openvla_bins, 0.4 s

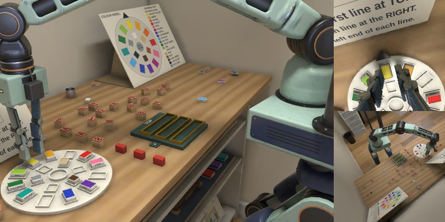R -308 83 762, -2 92 40, 50 -34 80, 25. Base. Camera 435, 0 -92 -40

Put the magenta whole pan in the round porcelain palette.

172 94 168 128 117 123 61 128 128 128
